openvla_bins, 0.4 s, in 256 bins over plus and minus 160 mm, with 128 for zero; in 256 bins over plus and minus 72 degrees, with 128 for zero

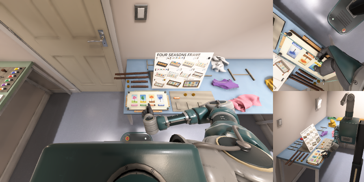R 91 115 681, -1 -69 72, 4 72 69, 19, tips 15 30 124, 24 64 126, 7 64 125, -10 40 66, -22 39 59. Base. Head 0 62. Camera 1494, 0 -47 -88

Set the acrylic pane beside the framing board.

128 120 127 130 131 124 47 128 128 128 128 127 128 128 128 128 128 128 128 128 128 128 128 128 128 128 128
